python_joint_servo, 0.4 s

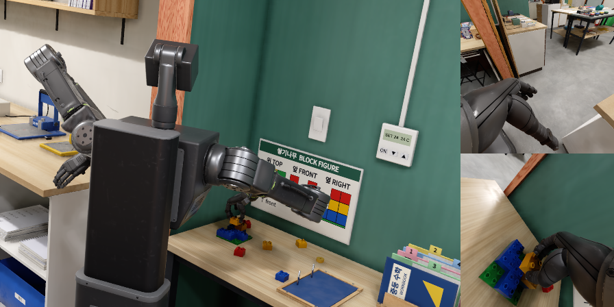R joints 59 39 -73 91 71 -48 -28, 565 -99 75, 21 -8 -98, 33 94 0, 26, tips 13 19 104, 20 57 105, 5 58 105, -9 35 47, -18 35 43. L joints -24 130 -4 144 -99 81 51, 289 415 196, 42 40 -82, 85 -48 21, 81, tips 13 10 103, 18 -89 104, 3 -89 105, -11 -90 102, -24 -88 86. Torso joints 704. Base. Camera -1241 -542 790, 93 26 -25, 29 -95 12
right.servo_j([1.034, 0.684, -1.283, 1.583, 1.239, -0.835, -0.488])
right.gripper.move(0.026)
right.move_thumb(0.013, 0.019, 0.104)
right.move_index(0.020, 0.057, 0.105)
right.move_middle(0.005, 0.058, 0.105)
right.move_ring(-0.009, 0.035, 0.047)
right.move_little(-0.018, 0.035, 0.043)
left.servo_j([-0.413, 2.268, -0.075, 2.515, -1.734, 1.409, 0.894])
left.gripper.move(0.081)
left.move_thumb(0.013, 0.010, 0.103)
left.move_index(0.018, -0.089, 0.104)
left.move_middle(0.003, -0.089, 0.105)
left.move_ring(-0.011, -0.090, 0.102)
left.move_little(-0.024, -0.088, 0.086)
torso.move(0.704)
base.move(0.000, 0.000, 0.000)

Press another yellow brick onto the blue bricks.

right.servo_j([1.020, 0.683, -1.283, 1.575, 1.223, -0.813, -0.485])
right.gripper.move(0.011)
right.move_thumb(0.015, 0.048, 0.093)
right.move_index(0.018, 0.043, 0.100)
right.move_middle(0.005, 0.043, 0.100)
left.servo_j([-0.414, 2.268, -0.074, 2.515, -1.733, 1.409, 0.894])
